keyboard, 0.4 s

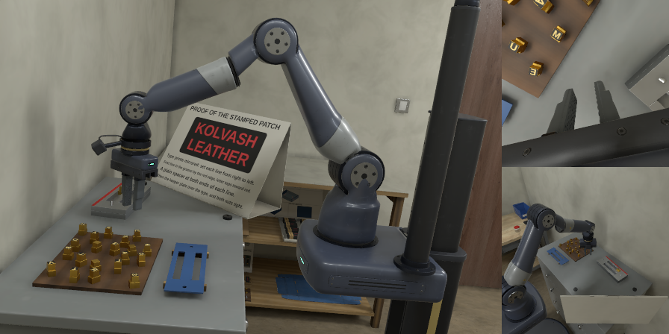R -241 358 1003, 0 100 0, -81 -1 59, 27. Base. Camera 1379, 3 23 97, 99 -11 0

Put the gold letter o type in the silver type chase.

> d36 f1 s94 e14
